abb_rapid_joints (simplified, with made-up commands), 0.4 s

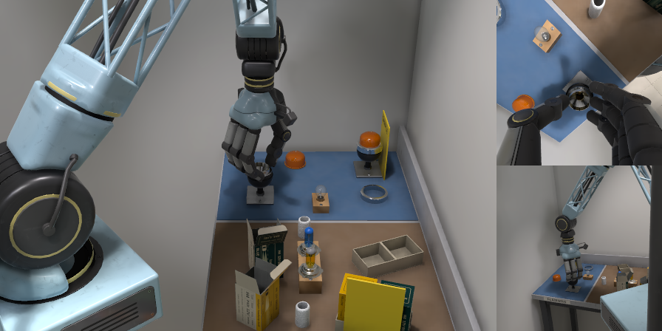R joints 5 36 32 115 -31 37 -133, 608 203 87, 0 0 -100, -100 0 0, 36, tips 0 -30 175, 30 26 177, 0 30 178, -30 26 177. Torso joints 536. Camera -147 -747 803, 52 68 -51, 79 -62 -2
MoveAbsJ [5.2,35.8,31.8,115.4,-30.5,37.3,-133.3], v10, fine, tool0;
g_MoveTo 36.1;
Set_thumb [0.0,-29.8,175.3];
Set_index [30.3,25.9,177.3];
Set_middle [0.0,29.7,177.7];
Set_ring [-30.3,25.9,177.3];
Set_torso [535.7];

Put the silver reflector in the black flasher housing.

MoveAbsJ [5.1,35.8,31.7,115.4,-30.4,37.3,-132.9], v10, fine, tool0;
g_MoveTo 38.5;
Set_thumb [0.0,-30.8,175.3];
Set_index [30.3,27.8,177.3];
Set_middle [0.0,30.8,177.8];
Set_ring [-30.3,27.8,177.3];
